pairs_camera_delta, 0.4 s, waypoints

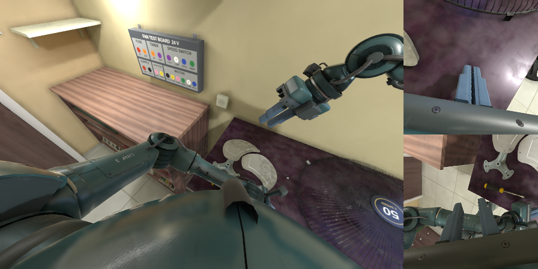R 189 -39 390, -47 44 76, 88 32 36, 24. L 278 299 539, 64 55 54, -9 75 -66, 2. Base. Head 11 49. Camera 1396, 0 -66 -75

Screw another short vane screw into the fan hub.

R: position x=-16 y=-2 z=+29 rotation rx=+11.9 ry=-10.7 rz=-10.8 | L: position x=-40 y=-61 z=-2 rotation rx=-16.1 ry=-17.7 rz=-11.8 grip=-2 | base forward=+0 left=+0 turn_left=+0.0 | head pan=+0.0 tilt=-0.2
